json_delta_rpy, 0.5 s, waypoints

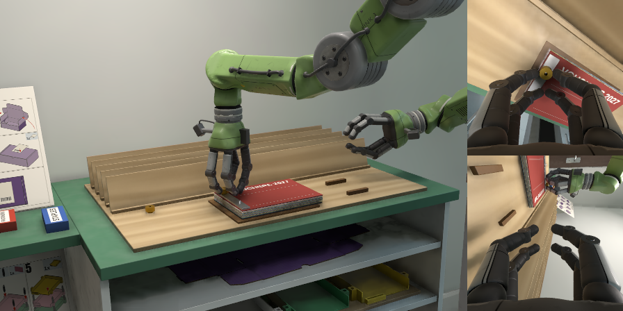R 444 -37 931, 26 94 -21, 1 22 98, 19, tips 18 -17 147, 18 17 147, -18 17 147, -18 -18 147. L 417 310 875, -1 0 -100, 50 -87 0, 20, tips 18 18 147, 18 -18 146, -18 -9 146, -18 8 146. Base. Camera -649 799 1257, 88 -41 -25, -43 -90 -3

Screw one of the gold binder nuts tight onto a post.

{"right": {"position": {"x": 0.4, "y": 0.1, "z": -0.2}, "thumb": {"thumb_x": 0.0, "thumb_y": 0.1, "thumb_z": -0.6}, "index": {"index_x": 0.0, "index_y": 0.2, "index_z": 0.0}, "middle": {"middle_x": 0.0, "middle_y": -0.1, "middle_z": 0.0}, "ring": {"ring_x": 0.0, "ring_y": 0.3, "ring_z": -0.1}}, "left": {"position": {"x": 5.2, "y": -5.5, "z": -0.1}, "rotation": {"roll": -0.2, "pitch": -0.3, "yaw": 26.0}, "grip": 0.20, "thumb": {"thumb_x": 0.0, "thumb_y": 3.2, "thumb_z": 0.1}, "index": {"index_x": 0.0, "index_y": -3.2, "index_z": 0.5}, "middle": {"middle_x": 0.0, "middle_y": -10.8, "middle_z": 0.5}, "ring": {"ring_x": 0.0, "ring_y": 12.5, "ring_z": 0.1}}, "base": {"forward": 0.1, "left": 0.0, "turn_left": 0.0}}
